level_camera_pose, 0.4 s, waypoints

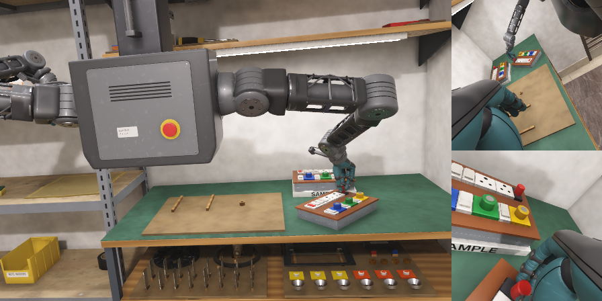R 410 469 1360, -1 100 -1, 69 2 72, 12, tips 14 33 124, 25 62 126, 6 57 125, -10 44 55. L -538 119 1257, -1 100 2, -100 0 -6, 96, tips 15 12 123, 21 -106 124, 4 -106 125, -13 -107 122. Base. Camera 538, -2 21 98, 100 8 0
R602617590499600499569502572012t500500500i500500500m500500500r500500500 L366530564499600502400500494096t500500500i500500500m500500500r500500500 B500500500

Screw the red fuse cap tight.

R602617590500600499600500494000t504512497i498489497m500497499 L365530564r500501500
